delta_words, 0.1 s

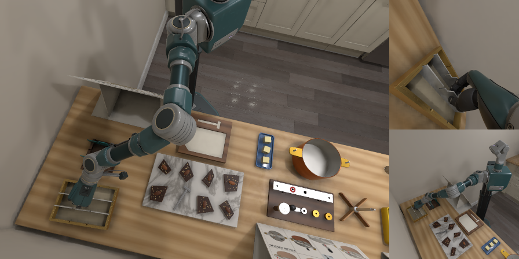R -373 889 39, -49 87 -1, -15 -9 -98, 0, tips 15 40 124, 23 53 125, 6 54 125, -10 43 55, -22 41 51. Base. Camera 935, 7 93 35, 100 -7 0

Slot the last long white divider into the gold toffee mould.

R right 0t500499500i500501500m500501500r500499500l500500500 B500500500
